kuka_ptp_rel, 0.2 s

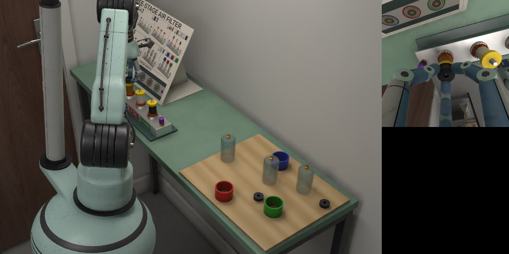R joints -58 39 81 -8 58 -164, 301 491 969, 0 -1 -100, -69 -72 1, 23, tips 0 -18 146, 18 9 146, -17 11 146. Torso joints 283. Base. Camera -465 -1045 1991, 45 67 -59, 83 -56 -1

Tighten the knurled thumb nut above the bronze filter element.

PTP_REL {A1 0.12, A2 0.10, A3 -0.08, A4 0.30, A5 -0.07, A6 22.20}
GRIP(8.3)
SET_index({index_x 1.5, index_y 1.1, index_z 1.3})
SET_middle({middle_x -1.4, middle_y 0.3, middle_z 1.2})
